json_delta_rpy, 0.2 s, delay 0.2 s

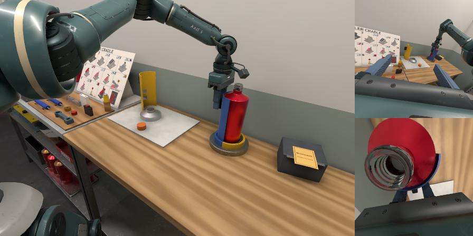R 224 -683 158, -2 -1 -100, -63 78 0, 33. L 425 114 326, 18 -98 -7, -98 -18 9, 110. Base. Camera -398 -381 461, 86 -20 -48, -21 -98 2

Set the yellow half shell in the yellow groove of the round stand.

{"right": {"position": {"x": 5.1, "y": 3.6, "z": 28.7}}}
